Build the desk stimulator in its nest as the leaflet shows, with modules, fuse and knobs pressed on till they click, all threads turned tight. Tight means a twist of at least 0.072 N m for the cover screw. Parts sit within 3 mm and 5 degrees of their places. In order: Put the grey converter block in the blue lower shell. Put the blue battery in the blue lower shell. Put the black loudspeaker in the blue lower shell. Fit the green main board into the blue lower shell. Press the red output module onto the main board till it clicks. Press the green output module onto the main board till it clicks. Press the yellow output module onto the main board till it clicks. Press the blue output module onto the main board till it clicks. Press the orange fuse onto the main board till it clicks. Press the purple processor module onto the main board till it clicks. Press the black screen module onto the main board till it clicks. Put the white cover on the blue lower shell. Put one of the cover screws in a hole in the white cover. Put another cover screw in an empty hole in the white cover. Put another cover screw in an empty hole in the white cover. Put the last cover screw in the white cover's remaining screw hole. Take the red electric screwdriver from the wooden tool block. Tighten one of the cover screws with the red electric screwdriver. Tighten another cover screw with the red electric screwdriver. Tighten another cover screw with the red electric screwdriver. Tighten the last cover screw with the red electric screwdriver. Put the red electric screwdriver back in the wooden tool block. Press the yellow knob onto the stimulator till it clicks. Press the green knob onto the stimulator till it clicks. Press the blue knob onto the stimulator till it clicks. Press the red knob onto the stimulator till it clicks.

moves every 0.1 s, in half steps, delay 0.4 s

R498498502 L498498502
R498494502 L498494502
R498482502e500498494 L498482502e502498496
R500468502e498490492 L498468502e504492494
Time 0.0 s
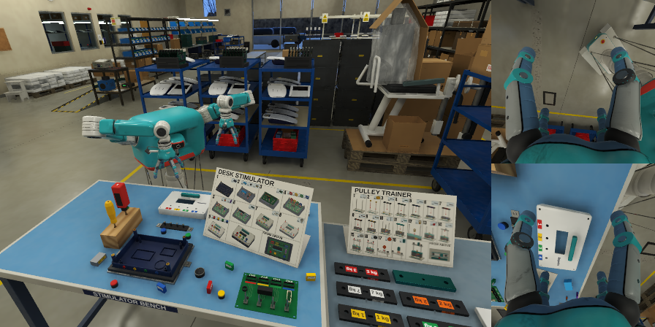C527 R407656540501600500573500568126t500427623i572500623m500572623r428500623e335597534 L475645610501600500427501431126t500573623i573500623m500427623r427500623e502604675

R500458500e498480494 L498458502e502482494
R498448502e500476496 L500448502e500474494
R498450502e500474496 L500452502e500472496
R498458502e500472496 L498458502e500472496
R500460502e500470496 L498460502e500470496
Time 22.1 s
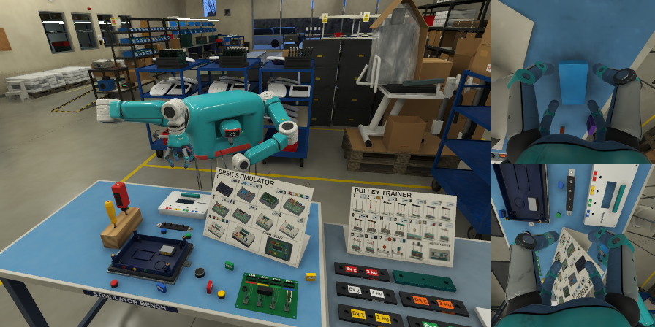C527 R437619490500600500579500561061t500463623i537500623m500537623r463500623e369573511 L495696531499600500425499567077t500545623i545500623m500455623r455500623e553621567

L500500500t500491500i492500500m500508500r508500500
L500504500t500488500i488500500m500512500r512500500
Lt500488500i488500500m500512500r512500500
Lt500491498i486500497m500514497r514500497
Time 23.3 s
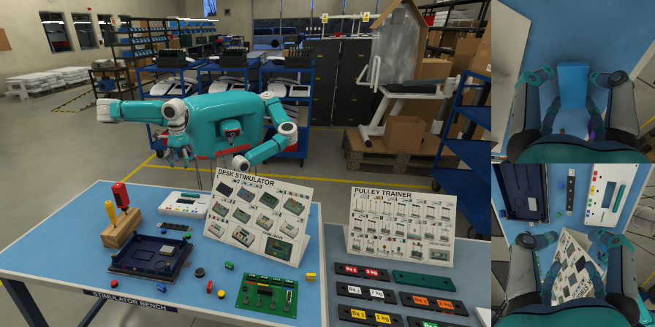C527 R437619490500600500579500561061t500463623i537500623m500537623r463500623e369573511 L495698531500600500426500567052t500533622i533500622m500467622r467500622e553622568

L561424522500490500500
L582416529500482500500t500475489i463500481m500537481r537500481
L592414532502478500500
L594414534502476500500
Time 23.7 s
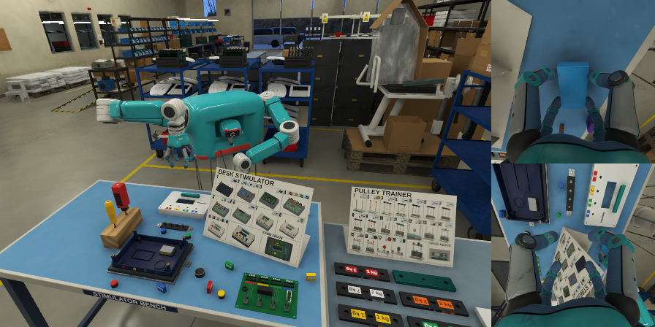C527 R437619489500600500579500561061t500463623i537500623m500537623r463500623e369573511 L498694532500600500425500567052t500533622i533500622m500467622r467500622e555621568

L594414534500476498500
L596416534500476498500
L596418534502476500500
L594416534502476500500
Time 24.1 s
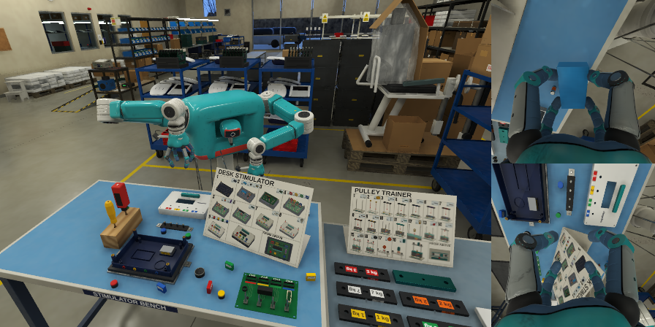C527 R437619490500600500579500561061t500463623i537500623m500537623r463500623e368573511 L516676538499600500417499556052t500533622i533500622m500467622r467500622e573610573

L594416532502474500500
L594416532500474500500
L596416534500476500500
L596416534500476500500
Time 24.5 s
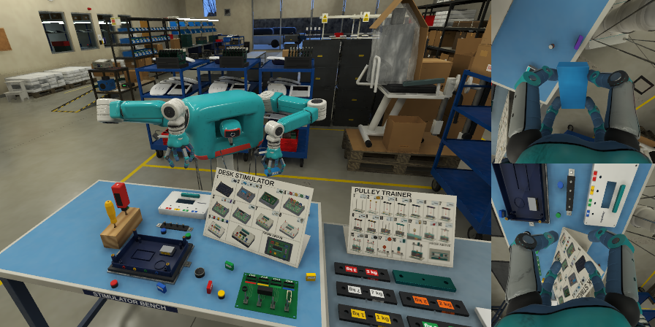C527 R437619490500600500579500561061t500463623i537500623m500537623r463500623e368573511 L537658545500600500408500540052t500533622i533500622m500467622r467500622e591598587

L594416532500476500500
L592416532502476498500
L588422532502480498500
L580430527500484500500
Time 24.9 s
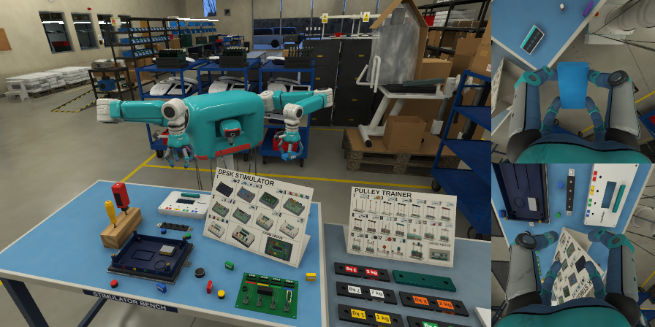C527 R437619490500600500579500561061t500463623i537500623m500537623r463500623e368573511 L558641552499600500402500522052t500533622i533500622m500467622r467500622e603587605

L565442522500490500500
L547456517
R498498500 L523476509
hold
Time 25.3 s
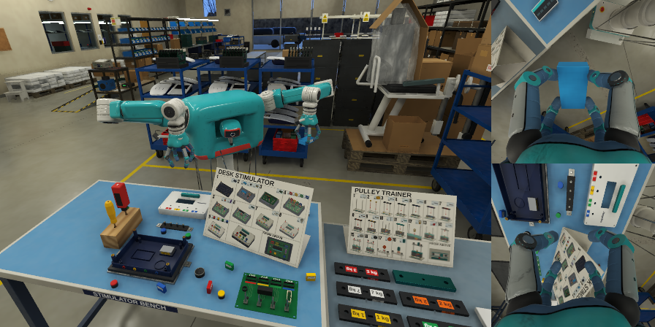C527 R437619490500600500579500561061t500463623i537500623m500537623r463500623e368573511 L578624558500600500400500505052t500533622i533500622m500467622r467500622e607580622

hold
hold
hold
L498496502500498500500
